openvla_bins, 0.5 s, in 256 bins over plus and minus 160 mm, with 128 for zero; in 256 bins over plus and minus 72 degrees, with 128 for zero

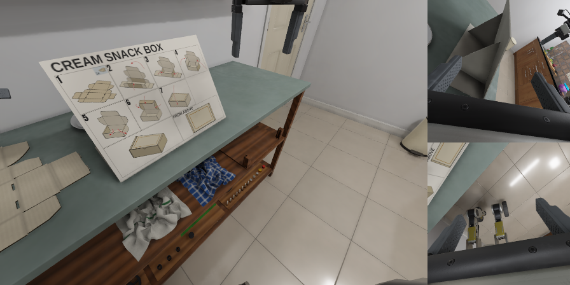R 105 -201 352, 0 74 67, 97 -15 17, 110. L -411 -105 296, 78 -19 59, 59 -4 -80, 110. Base. Camera 363, 0 -74 -67

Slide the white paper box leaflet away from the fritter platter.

128 128 128 128 128 128 255 121 147 132 127 124 139 255 128 128 128
